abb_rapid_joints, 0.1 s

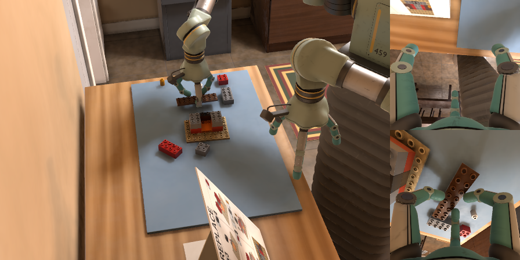R joints 76 86 -95 111 -123 86 -55, 348 -494 35, 0 0 -100, -56 -83 0, 37, tips 0 -29 134, 21 13 132, -21 13 132. L joints 100 12 -85 90 -121 120 -52, 482 -2 245, 0 0 -100, 0 -100 0, 142, tips 0 82 147, 71 -41 147, -71 -41 147. Torso joints 392. Base. Camera 1209 457 1066, -49 -55 -67, -72 69 -4
T_ROB_R: MoveAbsJ [76.3,86.2,-95.2,110.8,-123.3,86.0,-55.1], vmax, fine, tool0;
T_ROB_R: g_MoveTo 37.0;
T_ROB_R: Set_thumb [0.0,-29.4,133.6];
T_ROB_R: Set_index [21.2,13.3,131.8];
T_ROB_R: Set_middle [-21.2,13.3,132.0];
T_ROB_L: MoveAbsJ [100.0,12.3,-84.5,90.4,-121.2,120.3,-51.8], vmax, fine, tool0;
T_ROB_L: g_MoveTo 142.1;
T_ROB_L: Set_thumb [0.0,82.0,146.6];
T_ROB_L: Set_index [71.1,-41.0,146.5];
T_ROB_L: Set_middle [-71.1,-41.0,146.5];
Set_torso [391.8];
Set_base [0.0,0.0,0.0];

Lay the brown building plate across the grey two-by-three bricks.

T_ROB_R: MoveAbsJ [77.6,85.2,-94.0,111.8,-123.9,89.4,-54.2], vmax, fine, tool0;
T_ROB_R: g_MoveTo 22.0;
T_ROB_R: Set_thumb [0.0,-25.5,132.1];
T_ROB_R: Set_index [20.5,11.0,131.2];
T_ROB_R: Set_middle [-20.8,11.5,131.1];
T_ROB_L: MoveAbsJ [100.0,12.3,-84.5,90.3,-121.2,120.3,-51.8], vmax, fine, tool0;
Set_base [0.0,0.1,0.0];
